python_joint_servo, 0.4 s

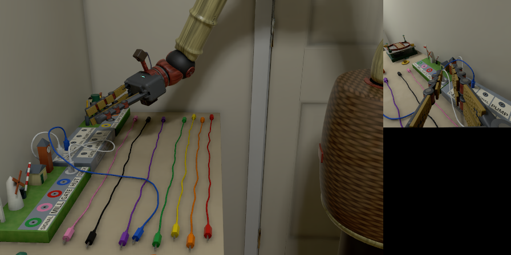R joints 12 26 64 61 102 64 30, 730 106 133, 54 79 -29, 82 -57 -2, 21. Torso joints 252. Base. Camera 343 902 433, 19 -91 -36, -98 -20 -1
arm.servo_j([0.203, 0.462, 1.117, 1.065, 1.782, 1.123, 0.522])
arm.gripper.move(0.021)
torso.move(0.252)
base.move(0.000, 0.000, 0.000)

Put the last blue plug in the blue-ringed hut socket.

arm.servo_j([0.161, 0.685, 0.828, 0.877, 1.137, 1.311, 0.802])
